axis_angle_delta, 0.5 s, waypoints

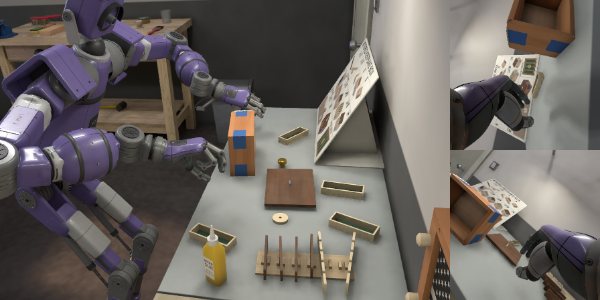R 482 -208 962, 55 11 -83, 77 33 55, 28, tips 15 25 124, 23 69 125, 6 69 125, -10 40 66. L 520 273 921, 62 41 -67, -74 60 -32, 27, tips 15 -26 124, 24 -68 126, 6 -68 125, -10 -40 66. Base. Camera 743 -1107 1507, -22 86 -46, 98 21 -6

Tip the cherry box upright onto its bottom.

right position: -1.6 0.1 -1.3; rotation: -0.70 -0.60 0.39 30.4; thumb: 0.0 0.0 0.0; index: 0.0 0.0 0.0; middle: 0.0 0.0 0.0; ring: 0.0 0.0 0.0
left position: -8.1 -5.2 -1.0; rotation: 0.67 -0.42 -0.61 29.6; gripper: 2.7; thumb: 0.0 0.1 0.0; index: 0.0 0.0 0.0; middle: 0.0 0.0 0.0; ring: 0.0 0.0 0.0
base: 0.0 0.0 0.0
